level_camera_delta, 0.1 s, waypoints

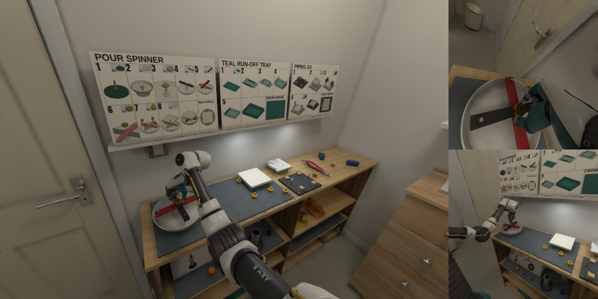R -193 513 543, 0 100 0, -100 0 7, 15, tips 14 25 124, 15 67 126, 7 44 74, -10 40 66, -21 39 60. Base. Head -38 24. Camera 618, 1 44 90, 100 -2 0

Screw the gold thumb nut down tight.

R499500499500534500499t500502500i501496499m500499500r500500500l500500500 B500501500
